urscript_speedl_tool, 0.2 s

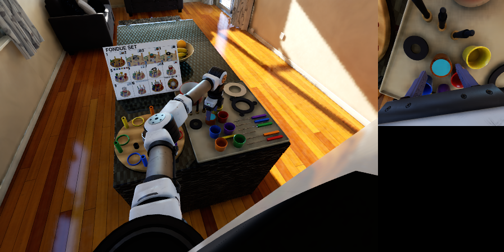R 118 632 632, 0 100 0, 51 0 86, 70. Base. Camera 1434, 0 76 65, 100 0 0

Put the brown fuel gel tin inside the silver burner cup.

speedl(in_tool([0.002, 0.004, 0.023, 0.00, 0.00, 0.00]), a=5)
rq_move(92)
set_base([0.000, 0.000, 0.00])
